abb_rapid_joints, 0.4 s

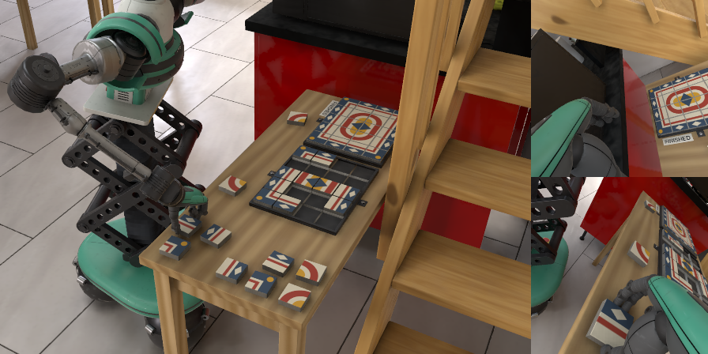R joints 64 117 -95 117 138 -47 -101, 250 -424 21, 0 0 -100, 40 92 0, 53, tips 15 12 124, 24 80 125, 6 80 126, -10 40 66, -21 39 60. L joints 85 61 -33 114 72 -107 39, 478 275 382, 0 0 -100, -100 0 0, 96, tips 15 12 123, 21 -106 124, 4 -106 125, -13 -107 122, -28 -104 102. Torso joints 209. Camera 624 -1619 1081, -12 79 -60, 99 15 1
T_ROB_R: MoveAbsJ [64.5,117.2,-94.6,116.7,138.0,-46.5,-101.2], vmax, fine, tool0;
T_ROB_R: g_MoveTo 52.7;
T_ROB_R: Set_thumb [15.1,12.2,124.2];
T_ROB_R: Set_index [24.0,79.8,125.5];
T_ROB_R: Set_middle [6.5,79.9,125.7];
T_ROB_R: Set_ring [-9.6,40.3,65.7];
T_ROB_R: Set_little [-21.1,38.8,59.6];
T_ROB_L: MoveAbsJ [85.0,60.5,-33.0,114.2,72.5,-107.2,39.0], vmax, fine, tool0;
T_ROB_L: g_MoveTo 96.0;
T_ROB_L: Set_thumb [15.1,12.0,123.1];
T_ROB_L: Set_index [21.1,-105.7,124.2];
T_ROB_L: Set_middle [4.0,-106.2,125.3];
T_ROB_L: Set_ring [-12.5,-106.9,121.5];
T_ROB_L: Set_little [-28.1,-104.4,102.2];
Set_torso [209.0];

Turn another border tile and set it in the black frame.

T_ROB_R: MoveAbsJ [64.4,118.8,-90.2,118.9,136.9,-50.0,-98.4], vmax, fine, tool0;
T_ROB_R: g_MoveTo 35.0;
T_ROB_R: Set_thumb [18.1,54.2,112.2];
T_ROB_R: Set_index [22.4,57.6,121.3];
T_ROB_R: Set_middle [6.0,58.5,119.3];
T_ROB_R: Set_ring [-9.6,40.3,60.5];
T_ROB_R: Set_little [-20.2,39.9,55.3];
T_ROB_L: MoveAbsJ [85.0,60.5,-33.0,114.1,72.4,-107.2,39.0], vmax, fine, tool0;
